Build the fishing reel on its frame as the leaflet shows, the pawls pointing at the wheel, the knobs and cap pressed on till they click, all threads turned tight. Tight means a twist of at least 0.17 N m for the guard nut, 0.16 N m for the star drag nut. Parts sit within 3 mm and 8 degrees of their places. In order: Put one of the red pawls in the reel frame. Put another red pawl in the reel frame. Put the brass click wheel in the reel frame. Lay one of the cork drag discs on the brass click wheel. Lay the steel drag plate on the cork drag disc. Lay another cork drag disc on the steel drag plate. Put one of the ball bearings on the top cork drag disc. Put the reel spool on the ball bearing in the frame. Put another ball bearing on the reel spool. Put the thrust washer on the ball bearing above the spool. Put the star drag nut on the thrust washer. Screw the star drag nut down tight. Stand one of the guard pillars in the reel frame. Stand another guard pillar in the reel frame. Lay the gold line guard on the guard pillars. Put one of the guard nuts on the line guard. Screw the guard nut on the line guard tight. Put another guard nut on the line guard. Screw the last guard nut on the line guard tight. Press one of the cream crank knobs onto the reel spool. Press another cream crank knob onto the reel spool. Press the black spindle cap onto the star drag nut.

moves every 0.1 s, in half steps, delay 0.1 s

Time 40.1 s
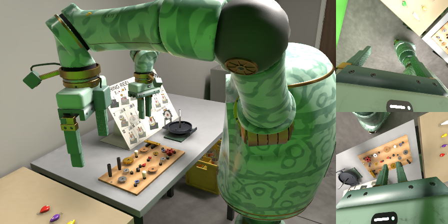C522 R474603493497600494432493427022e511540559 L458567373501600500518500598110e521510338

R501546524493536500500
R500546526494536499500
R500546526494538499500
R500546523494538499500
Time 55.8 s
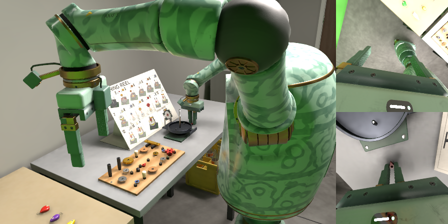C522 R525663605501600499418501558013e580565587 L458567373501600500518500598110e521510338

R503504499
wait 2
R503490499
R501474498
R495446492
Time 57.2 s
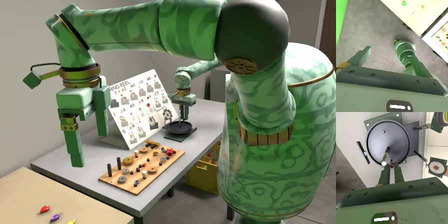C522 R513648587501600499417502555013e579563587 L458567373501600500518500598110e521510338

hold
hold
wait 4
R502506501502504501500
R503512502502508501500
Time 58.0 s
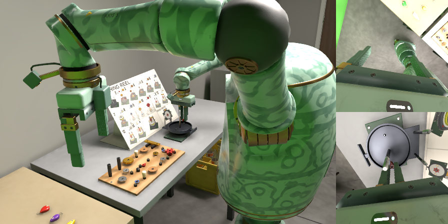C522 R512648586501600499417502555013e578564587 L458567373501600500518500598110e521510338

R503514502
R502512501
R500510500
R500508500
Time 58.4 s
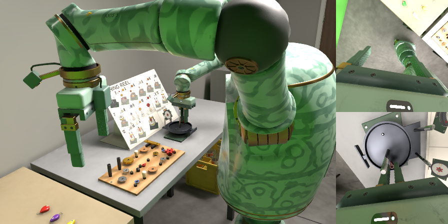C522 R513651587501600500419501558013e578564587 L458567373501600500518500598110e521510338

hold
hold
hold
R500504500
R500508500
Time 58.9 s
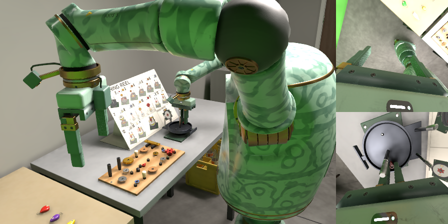C522 R513652587501600500419501558013e577565587 L458567373501600500518500598110e521510338

R500510500
R501506498
hold
hold
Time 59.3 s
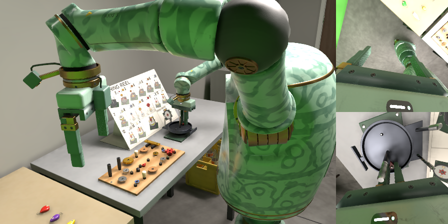C522 R513654587501600500419501558013e577565587 L458567373501600500518500598110e521510338

hold
R500502500500500500510
R500502500500500500506
hold
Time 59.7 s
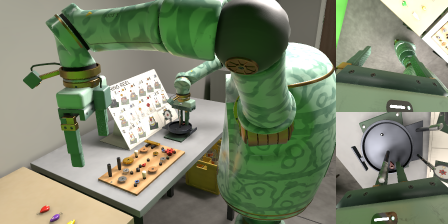C522 R513654587501600500419501558022e577565587 L458567373501600500518500598110e521510338

R502498501
hold
hold
hold
R500482500
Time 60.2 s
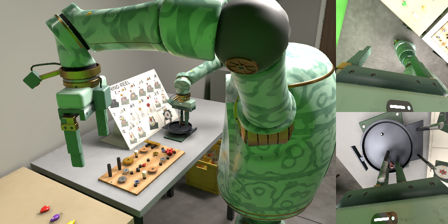C522 R513654587501600500419501558019e577565587 L458567373501600500518500598110e521510338

R500458500
R501428498
R501406498
R501396498e528488496
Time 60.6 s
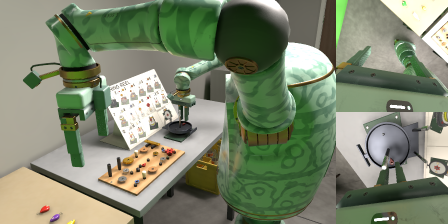C522 R513646587501600500419501558019e580563587 L458567373501600500518500598110e521510338

R499398494e522496499
R486418473501502498500
R470444449502504497503
R459486428503504495500
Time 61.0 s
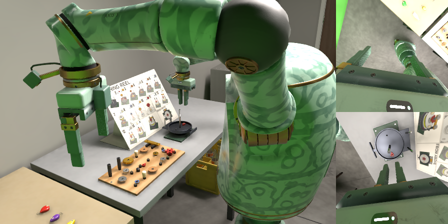C522 R512625584501600500419500558019e584561586 L458566373501600500518500598110e521510338

R452518417506506494500
R453536412506506494500
R453538412505506496500
R453538412505504496500
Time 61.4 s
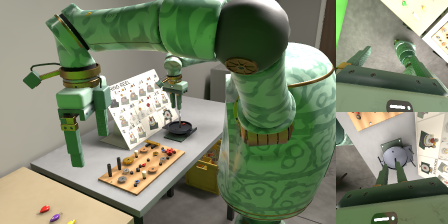C522 R502627568505600504421501562022e569564588 L458567373501600500518500598110e521510338

R453536412505504496500
R453536412505506496500
R452536414505506496500
R452536414505504496500
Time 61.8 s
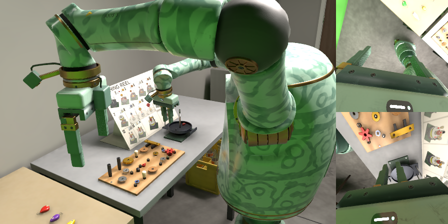C522 R492635549509599508424501565022e548571585 L458567373501600500518500598110e521510338

R454538413505504496500
R454538413505506496500
R452536414505506496500
R452534414507504497500
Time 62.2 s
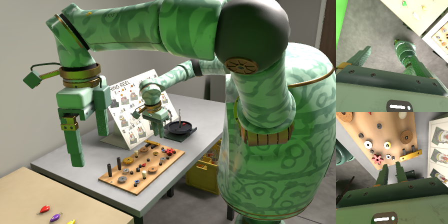C522 R483643531513598512426502568022e527578575 L458567373501600500518500598110e521510338

R453536415507504497500
R458534420505504496500
R463530430504504498500
R475524452503504499500
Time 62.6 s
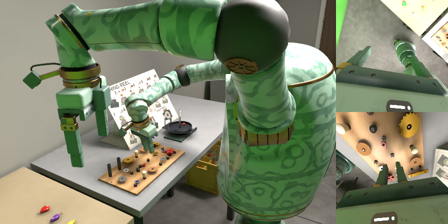C522 R473651513517597516429501570022e510584559 L458567373501600500518500598110e521510338

R487516476
R494508491
hold
hold
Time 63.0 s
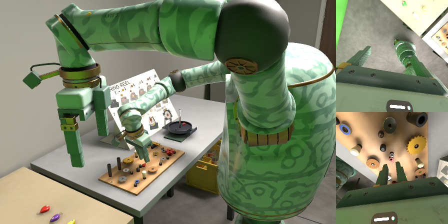C522 R469655506518597517430501571022e505587551 L458567373501600500518500598110e521510338

hold
hold
R502512501500496500500
R502526501500492500500
R502528501
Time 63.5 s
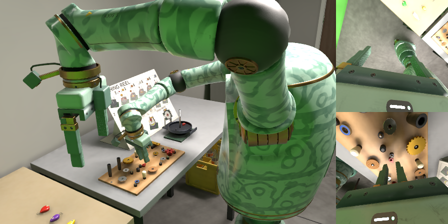C522 R469656506517597517429500571022e506587551 L458567373501600500518500598110e521510338

R500518500
R500508500
hold
hold
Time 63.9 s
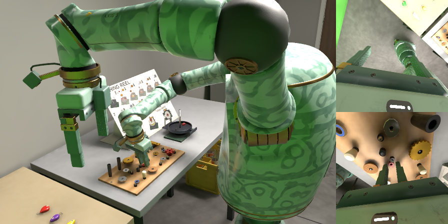C522 R469660506517597517428501569022e506589550 L458567373501600500518500598110e521510338

R501500498502500501487
hold
R502500501
hold
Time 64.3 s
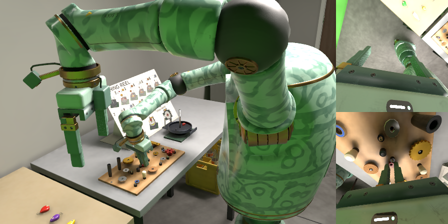C522 R469660506517597518428500569013e506589550 L458567373501600500518500598110e521510338

hold
R500500500500500500490
hold
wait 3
R500486500
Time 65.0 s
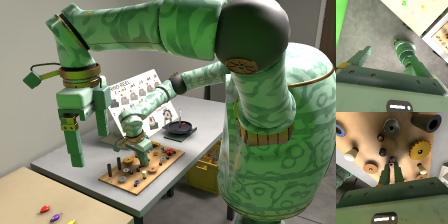C522 R469660506517597518428500569012e506589550 L458567373501600500518500598110e521510338

R502470504
R514454523
R527450547
R541462572
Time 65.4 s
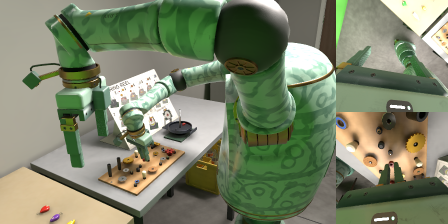C522 R470653509516597518427499569012e506586553 L458567373501600500518500598110e521510338

R547482588499502497500
R550494594
R552494595
R550494594500502500500
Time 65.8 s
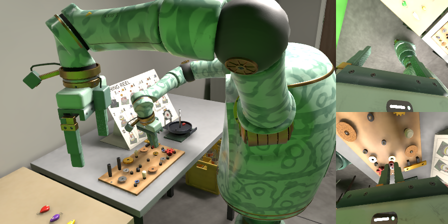C522 R480649528517597517428500569012e518581568 L458567373501600500518500598110e521510338

R550494594
R551494592
R551494592501502498500
R550494594
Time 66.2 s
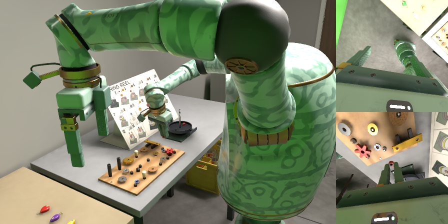C522 R491648547517597517429500570012e535576580 L458567373501600500518500598110e521510338

R551494592
R548494586
R541496574
R527500552
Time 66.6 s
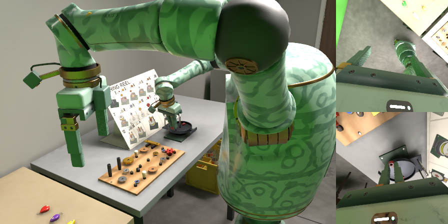C522 R501647566518597516429501571012e552572586 L458567373501600500518500598110e521510338

R514504530
R506504513500502500500
hold
hold
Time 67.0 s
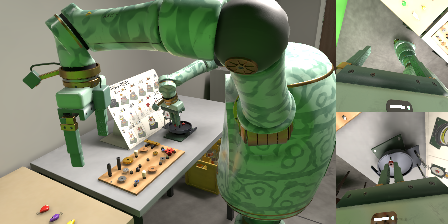C522 R504648572518597516430501571012e558570587 L458567373501600500518500598110e521510338

hold
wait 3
R501506498
R501514498
R500516500503500499500
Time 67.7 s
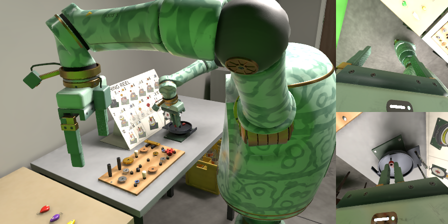C522 R504649572518597516430501571012e558570587 L458567373501600500518500598110e521510338

R500512500
R500508500500500500500
R502506501
R502504501
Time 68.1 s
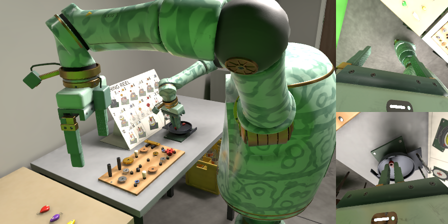C522 R504651572518597517430501571012e557572587 L458567373501600500518500598110e521510338

hold
hold
hold
R501504498
R500508500
